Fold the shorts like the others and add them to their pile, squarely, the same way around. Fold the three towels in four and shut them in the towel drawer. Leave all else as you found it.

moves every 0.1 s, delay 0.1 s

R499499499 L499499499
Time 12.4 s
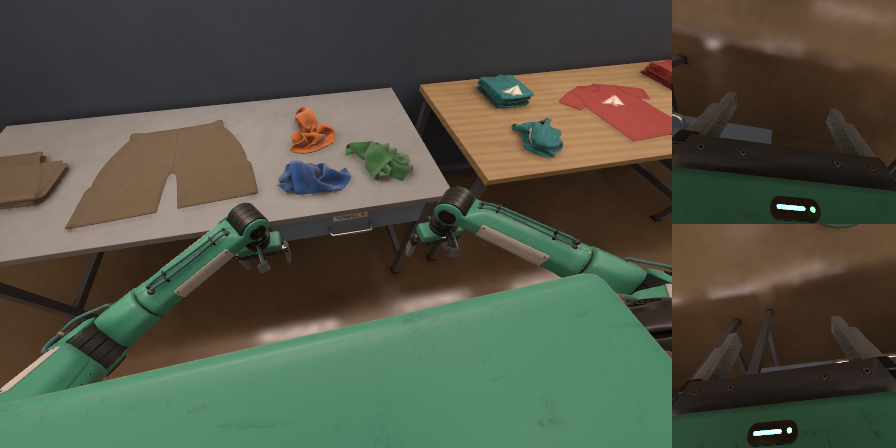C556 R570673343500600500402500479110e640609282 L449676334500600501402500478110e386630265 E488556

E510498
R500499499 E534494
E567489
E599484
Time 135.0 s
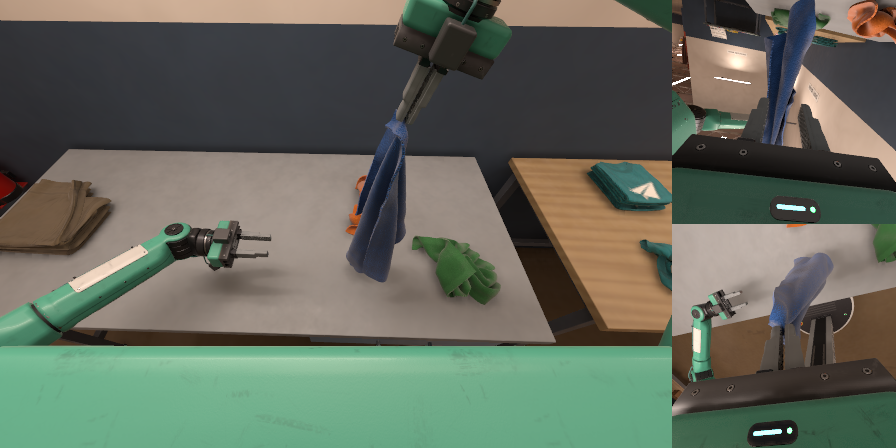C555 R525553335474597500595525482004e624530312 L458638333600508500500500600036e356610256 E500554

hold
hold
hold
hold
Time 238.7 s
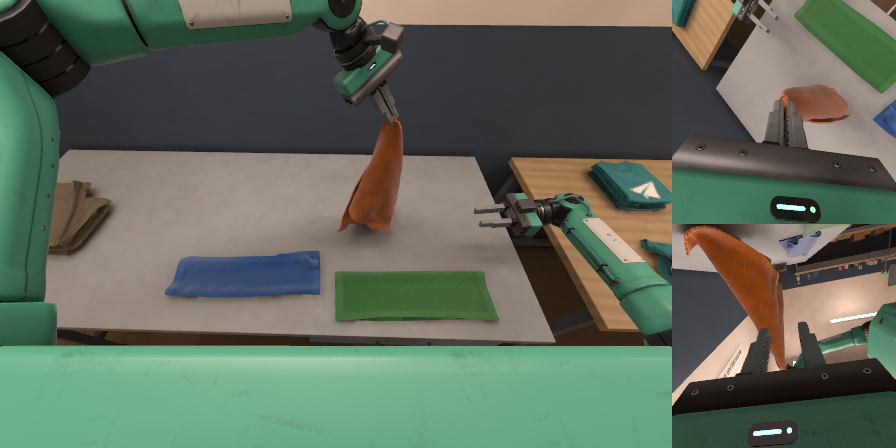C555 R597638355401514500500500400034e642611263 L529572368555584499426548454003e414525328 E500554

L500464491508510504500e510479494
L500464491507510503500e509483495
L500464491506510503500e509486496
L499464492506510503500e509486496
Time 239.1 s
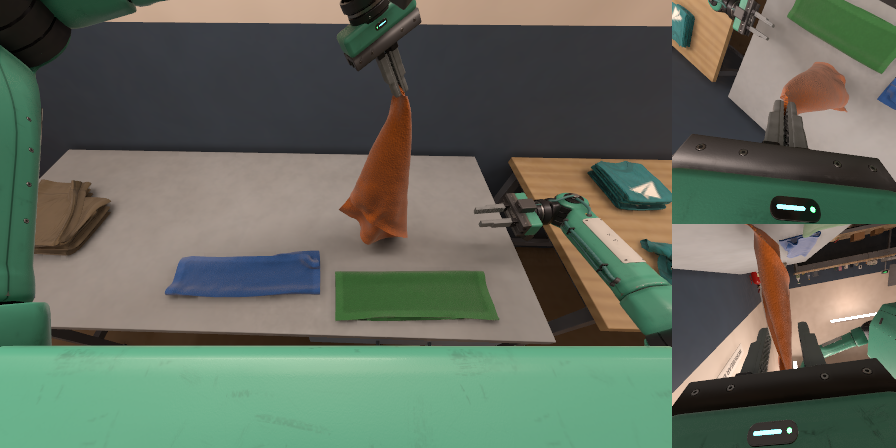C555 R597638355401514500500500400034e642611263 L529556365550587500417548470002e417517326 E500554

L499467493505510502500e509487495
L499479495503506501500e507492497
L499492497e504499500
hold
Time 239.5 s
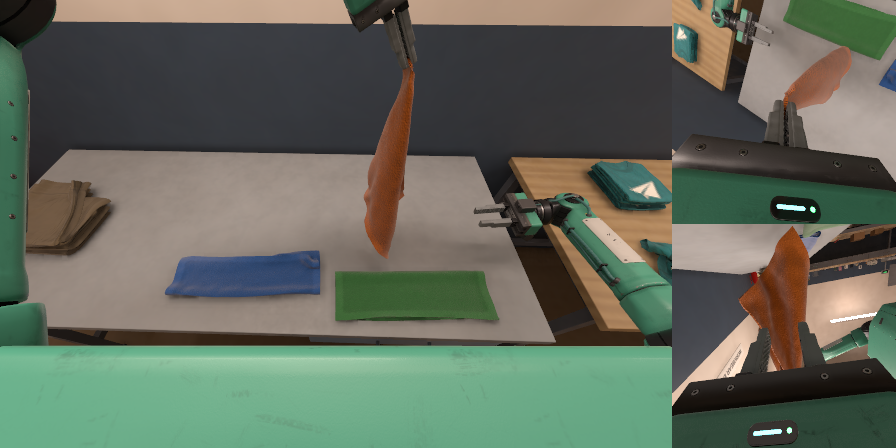C555 R597638355401514500500500400034e642611263 L530545362547588500413547482002e420511324 E500554

hold
hold
L498499498
L498499497
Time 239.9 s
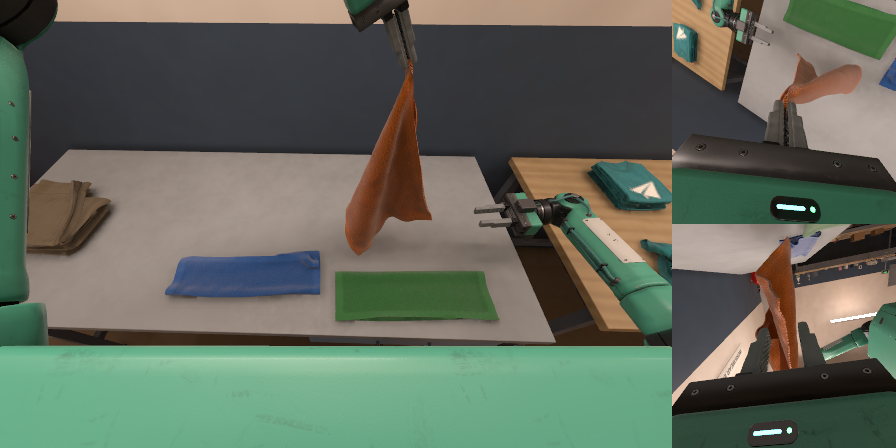C555 R597638355401514500500500400034e642610263 L530546363547588500413547482002e420511323 E500554

hold
hold
hold
hold
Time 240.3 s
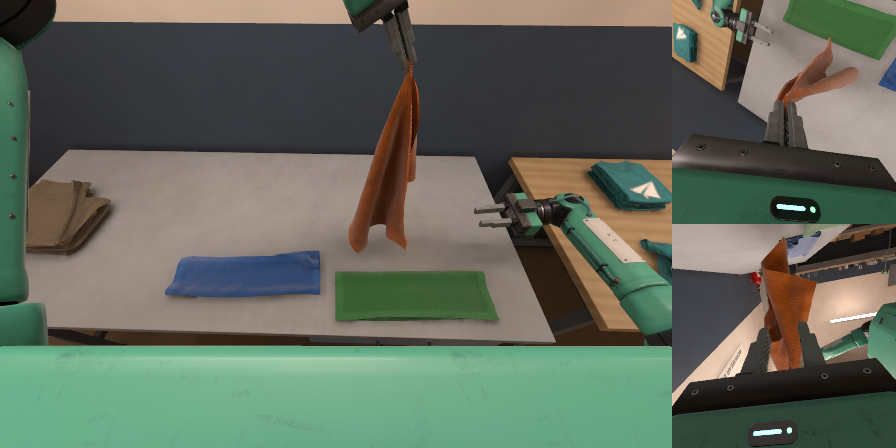C555 R597638355401514500500500400034e642611263 L529546362547588500413547482002e420511323 E500554

hold
hold
hold
hold
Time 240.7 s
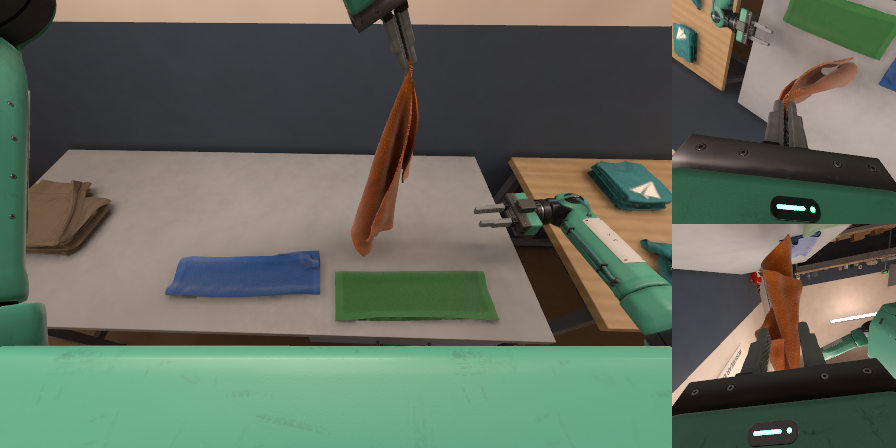C555 R597638355401514500500500400034e642611263 L529546362547588500413547482002e419511324 E500554

hold
hold
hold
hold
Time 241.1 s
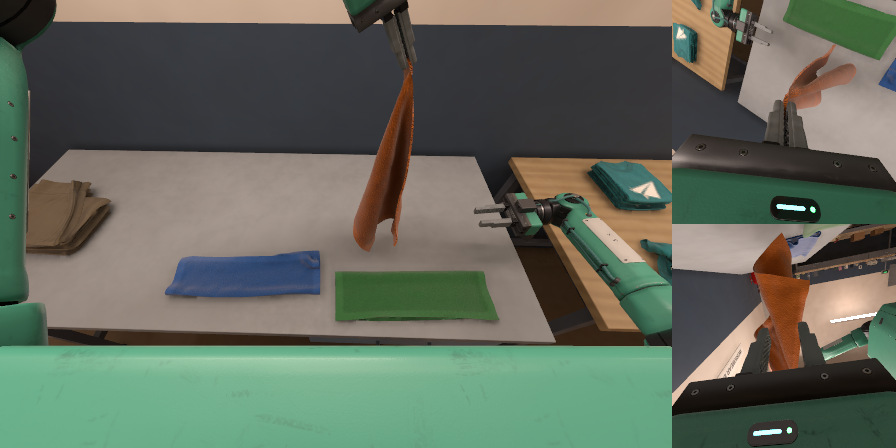C555 R597638355401514500500500400034e642611263 L529546362547588500413547482002e419511323 E500554

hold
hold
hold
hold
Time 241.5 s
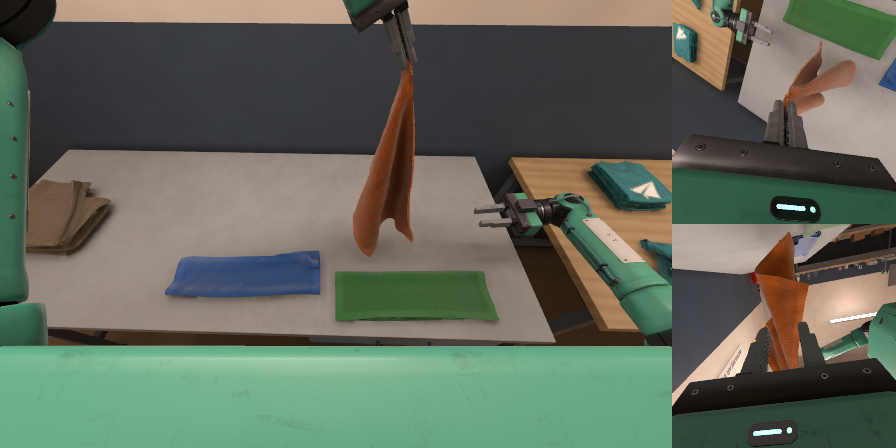C555 R597638355401514500500500400034e642611263 L529546362547588500413547482002e419511323 E500554

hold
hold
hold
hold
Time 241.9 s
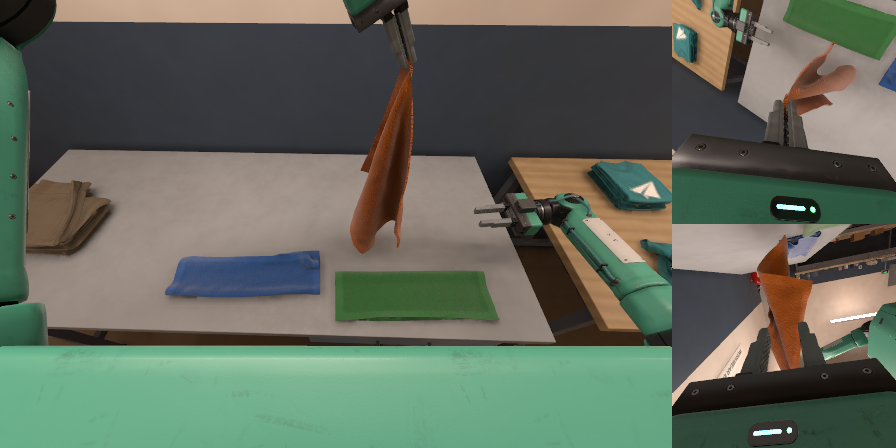C555 R597638355401514500500500400034e642611263 L529546362547588500413547482002e419511323 E500554

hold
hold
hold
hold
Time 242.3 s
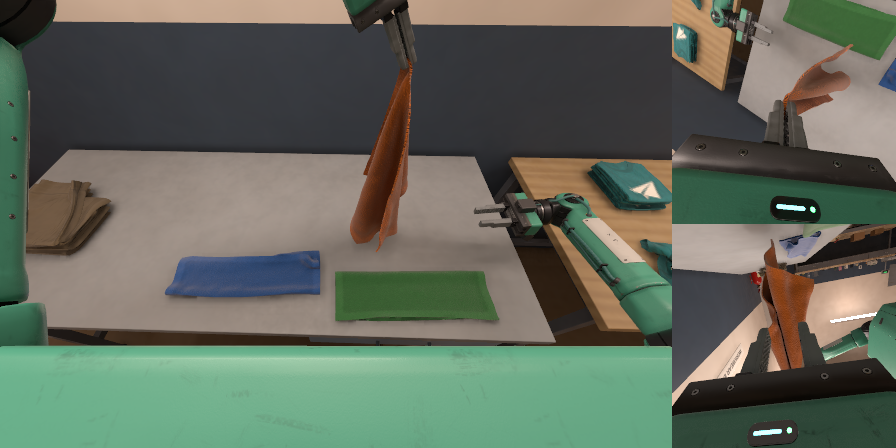C555 R597638355401514500500500400034e642611263 L529546362547588500413547482002e419511323 E500554

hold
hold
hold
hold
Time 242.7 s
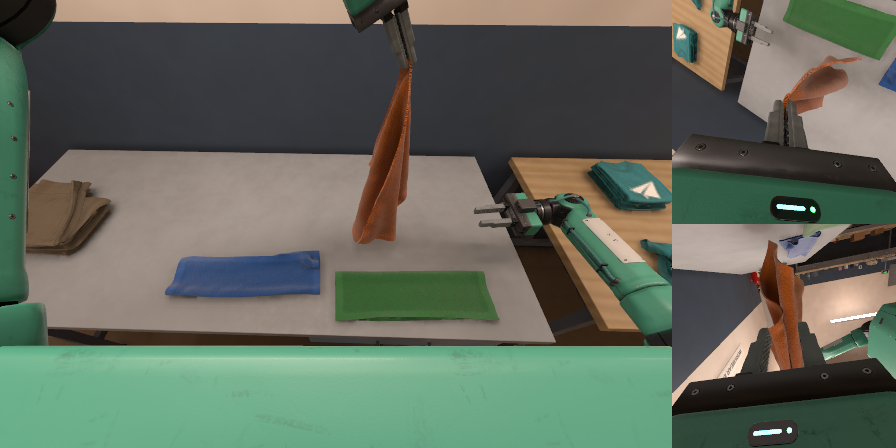C555 R597638355401514500500500400034e642611263 L529546362547588500413547482002e419511323 E500554

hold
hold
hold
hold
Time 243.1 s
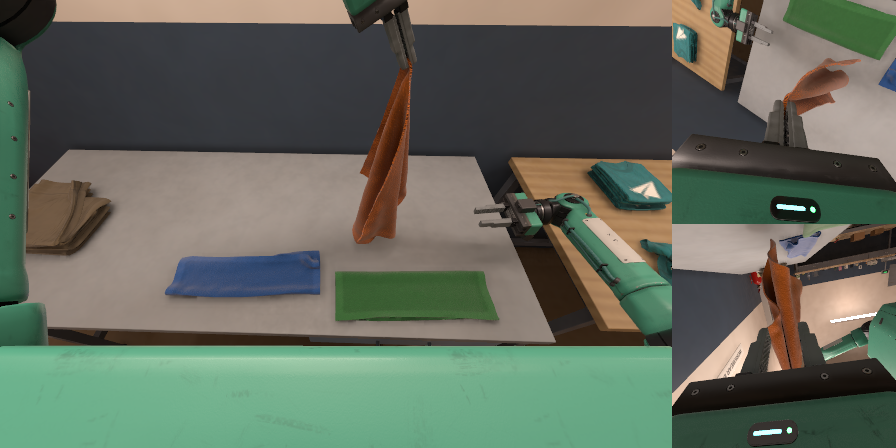C555 R597638355401514500500500400034e642611263 L529546362547588500413547482002e419511323 E500554

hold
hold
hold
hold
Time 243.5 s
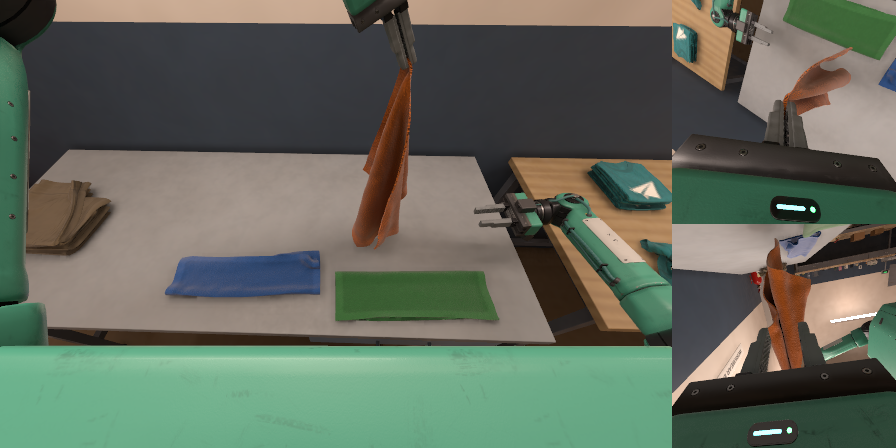C555 R597638355401514500500500400034e642611263 L529546362547588500413547482002e419511323 E500554

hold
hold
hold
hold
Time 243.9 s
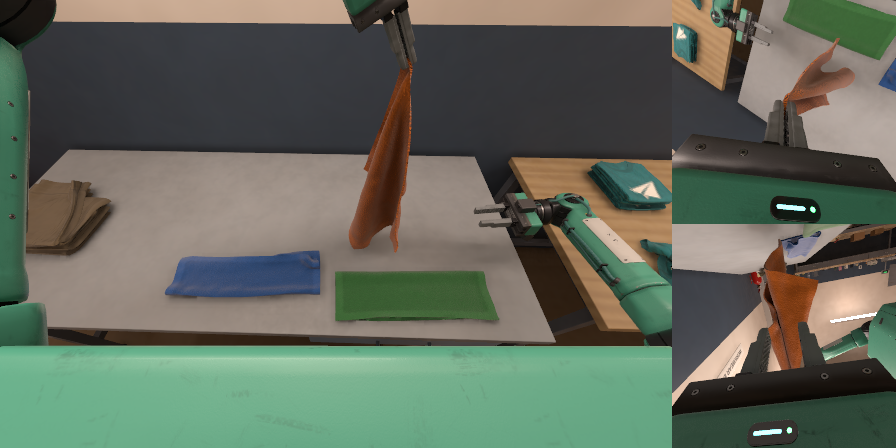C555 R597638355401514500500500400034e642611263 L529546362547588500413547482002e419511323 E500554

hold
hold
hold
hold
